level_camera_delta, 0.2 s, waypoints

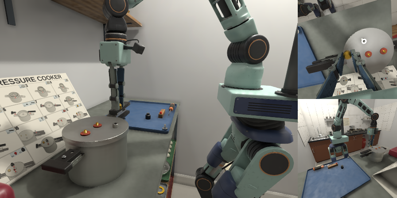R -99 129 495, 0 100 0, -24 0 -97, 24. Base. Camera 1124, 0 23 97, 100 -2 0

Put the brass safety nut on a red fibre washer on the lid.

R477501445499483501476
